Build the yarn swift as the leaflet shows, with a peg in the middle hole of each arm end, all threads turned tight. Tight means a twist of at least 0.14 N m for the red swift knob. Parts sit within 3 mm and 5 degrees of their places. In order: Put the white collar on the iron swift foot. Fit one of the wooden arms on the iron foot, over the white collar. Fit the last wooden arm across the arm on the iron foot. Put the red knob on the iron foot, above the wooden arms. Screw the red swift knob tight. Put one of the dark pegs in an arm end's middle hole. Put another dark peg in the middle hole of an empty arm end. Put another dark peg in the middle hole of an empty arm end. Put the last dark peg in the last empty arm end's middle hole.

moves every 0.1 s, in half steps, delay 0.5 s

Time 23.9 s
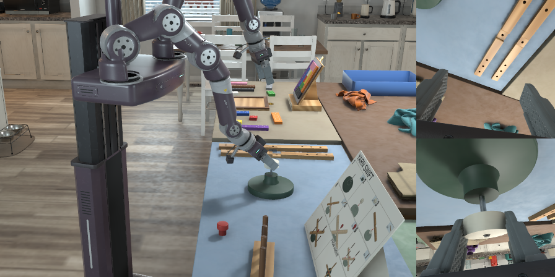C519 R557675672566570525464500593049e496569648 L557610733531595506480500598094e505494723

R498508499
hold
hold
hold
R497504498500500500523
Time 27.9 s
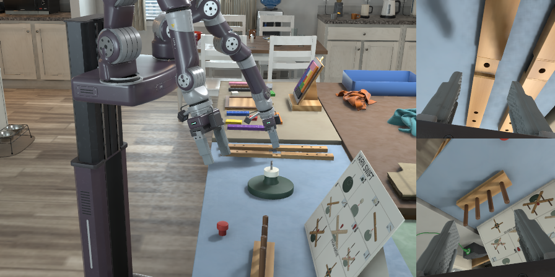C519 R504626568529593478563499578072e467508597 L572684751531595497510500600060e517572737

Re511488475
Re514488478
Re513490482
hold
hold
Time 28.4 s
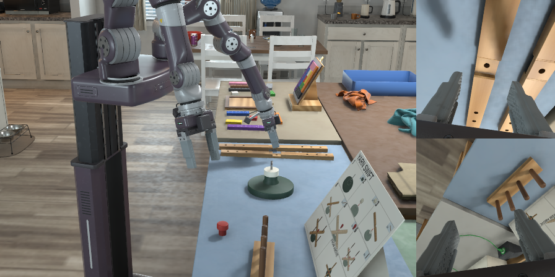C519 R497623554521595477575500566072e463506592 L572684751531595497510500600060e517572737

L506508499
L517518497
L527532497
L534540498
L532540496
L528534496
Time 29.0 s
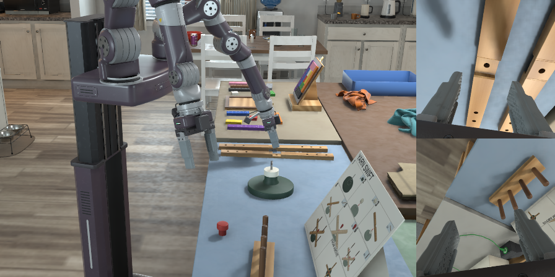C519 R496623554520595477575500566072e463506591 L572684751531595497510500600060e518572737

L520522497
L511514498
hold
L500500500
hold
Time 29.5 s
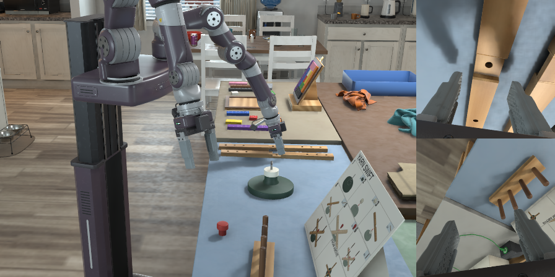C519 R496623554520595476575500566072e463506591 L580693751530595497510500600060e523584737

L500498500500500500460
L498498499500500500460
L497498500500500500460
L497498500500500500490
L497498500500500500490
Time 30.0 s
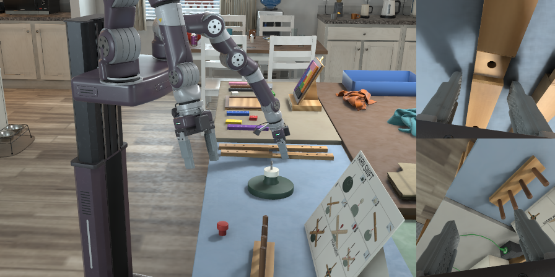C519 R496623554520595476575500566072e463506591 L582696750531595497510500600060e524587737

L497498500500500500490
hold
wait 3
L498484499
L499466492
L495448469500508500500
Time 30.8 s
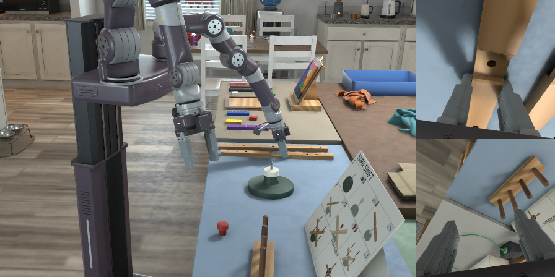C519 R496623554520595476575500566072e463506591 L582696750530595497510500600035e524587737

L489442445500514500500
L486442421500520500500
L483446405500524500500
L482452400499528502500
L482456395499528502500
L482460395499528502500
L482462395500530500500
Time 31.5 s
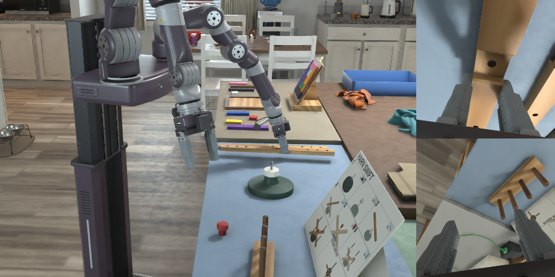C519 R496623554520595476575500566072e463506591 L581686743531595495516500599035e523574732

L481462394499532502500
L482462393497532500500
L480464391497532500500
L479464393500532500500
L481466394500530500500
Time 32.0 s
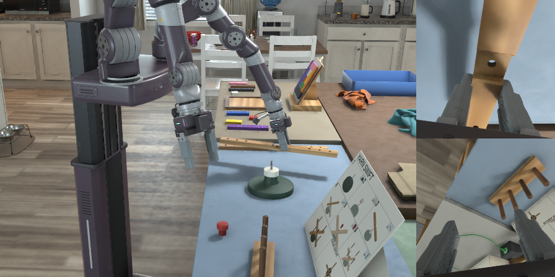C519 R496623554520595476575500566072e463506591 L577675717529595489539499592035e521562718

L482468395499530502500
L483476401499530502500
L485486415499526502500
L489504445498516499500
L493516475
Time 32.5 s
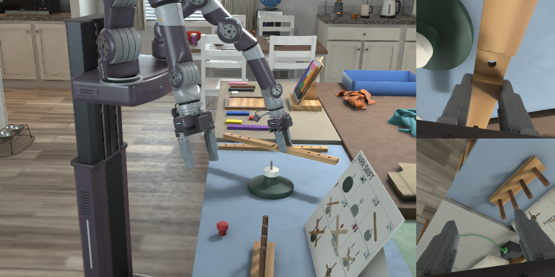C519 R496623554520595476575500566072e463506591 L573666690524595482563499578035e518554705

L498512493
hold
hold
hold
hold
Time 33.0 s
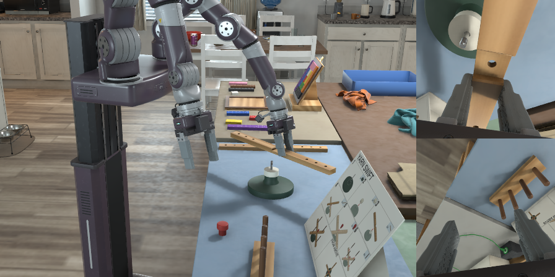C519 R496623553520595477575500566072e463506591 L569664670520595477577500564035e518554697

hold
L498498503
L499498504
hold
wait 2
L488500493
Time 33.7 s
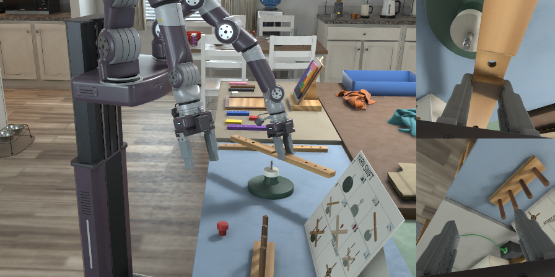C519 R496623554520595477575500566072e463506591 L569665669520595476577500564035e518555696

L476502485
L470502480
L471502482500502503500
L479500487
L488500493
L494502498
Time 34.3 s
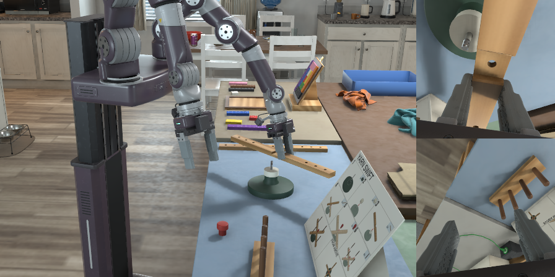C519 R496623554520595477575500566072e463506591 L568666668520595476577500564035e517555695

L497504500
L499506502
L498510503
L498514503
L499518502
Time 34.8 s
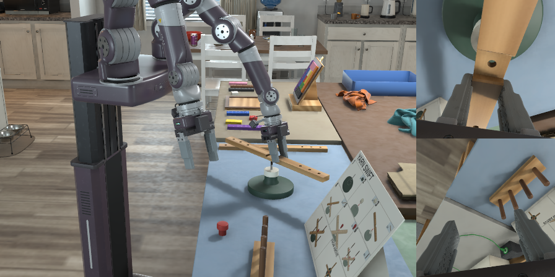C519 R496623554520595477575500566072e463506591 L563666664519595477577500564035e515555693

L499518502
L499516502
L499508502
hold
hold
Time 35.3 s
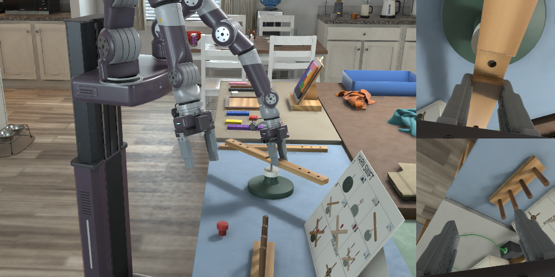C519 R496623554520595477575500566072e463506591 L563670664519595476577500563035e516558693

L498508503498500499500
hold
hold
L497502500
L497500500
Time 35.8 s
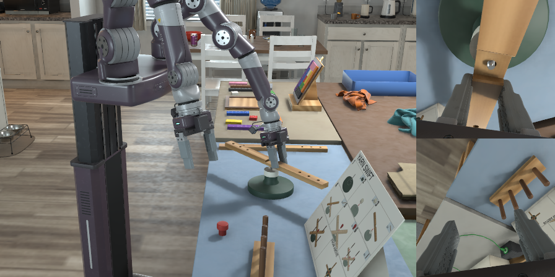C519 R496623554521595477575500566072e463506591 L563672664519595477577500564035e516559693

L496500502
hold
L496504502
L496506502
hold
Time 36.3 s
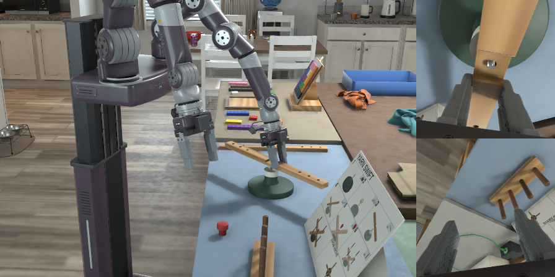C519 R496623554520595477575500566072e463506591 L563672664519595477577500564035e516559693

hold
L496502502
L497498500
L496498502
L494500501
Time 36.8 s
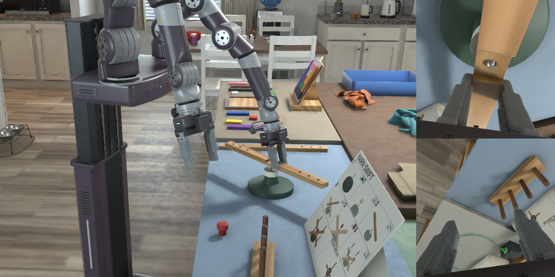C519 R496623554521595477575500566072e463506591 L563672664519595477577500564035e516559693

L496502502
L499502502
hold
L499500502
hold
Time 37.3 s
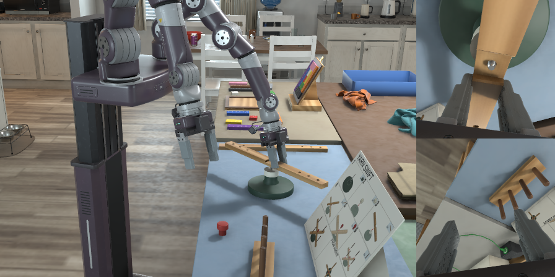C519 R496623554520595477575500566072e463506591 L563672664519595476577500563035e515560693

hold
L499504502
L498512503
L498514503
L498512503
